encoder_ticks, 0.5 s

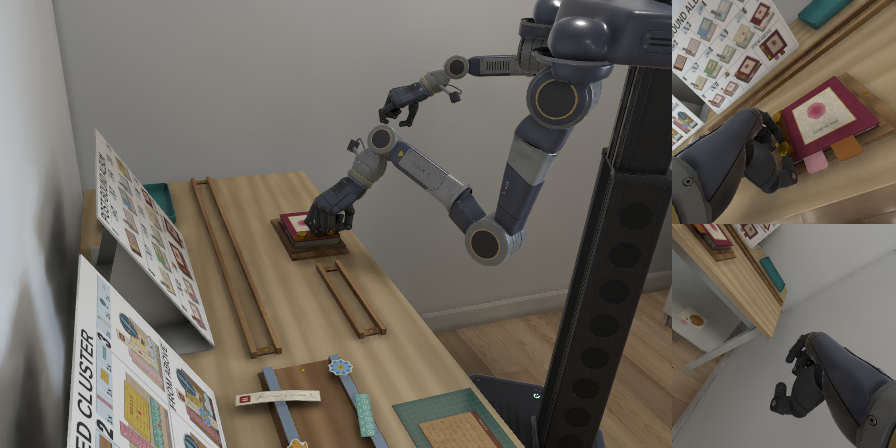R joints 105 75 -101 110 81 -33 -36, 436 -396 141, 33 -17 -93, 83 53 20, 20, tips 16 23 106, 17 72 107, 6 44 74, -10 40 66, -21 39 59. L joints -20 17 -8 93 -30 -91 58, 492 113 33, 1 0 -100, -80 -59 0, 15, tips 17 -26 107, 17 -68 108, 7 -44 74, -10 -41 65, -22 -40 58. Torso joints 590. Base. Camera 235 1258 639, 19 -88 -44, -97 -23 4
3245,2905,894,3296,2975,1668,1643,20,16,23,106,17,72,107,6,44,74,-10,40,66,-21,39,59,1825,2245,1959,3106,1703,1009,2709,15,17,-26,107,17,-68,108,7,-44,74,-10,-41,65,-22,-40,58,590,0,0,2048

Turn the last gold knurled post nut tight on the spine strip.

3247,2906,894,3299,2973,1668,1645,19,16,23,106,16,72,107,6,44,74,-10,40,66,-21,39,60,1745,2387,2007,2912,1628,788,3085,6,17,-29,106,18,-60,108,7,-44,73,-10,-41,65,-21,-39,59,590,0,0,2048
